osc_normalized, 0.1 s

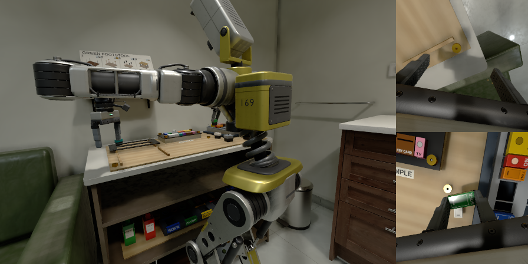R 501 -340 936, 33 9 -94, 24 -97 -1, 43. L 403 364 927, 0 0 -100, -65 76 0, 110. Base. Camera -375 527 1075, 76 -62 -18, -64 -77 -4

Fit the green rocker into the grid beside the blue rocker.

[-0.036, -0.143, 0.015, 0.005, -0.001, -0.141, 0.41, 0.000, 0.000, 0.000, 0.000, 0.000, 0.000, -1.00, 0.000, 0.000, 0.000]
